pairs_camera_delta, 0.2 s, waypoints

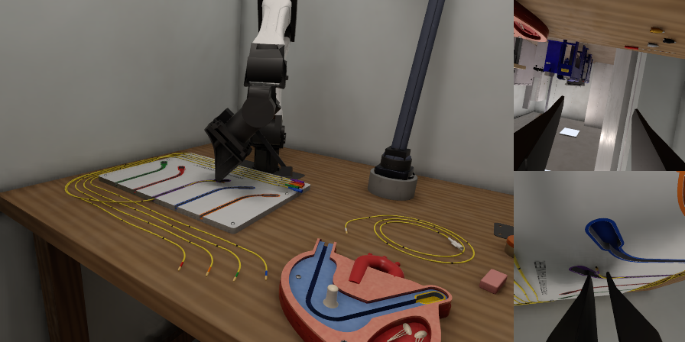R -76 10 745, -71 64 29, -12 30 -95, 17. L 353 74 305, -64 56 -53, 73 24 -63, 75. Camera 1089, 5 -95 -31

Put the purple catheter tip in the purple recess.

R: position x=+1 y=+3 z=+2 rotation rx=+0.1 ry=+0.1 rz=-0.3 | L: position x=+0 y=+0 z=+0
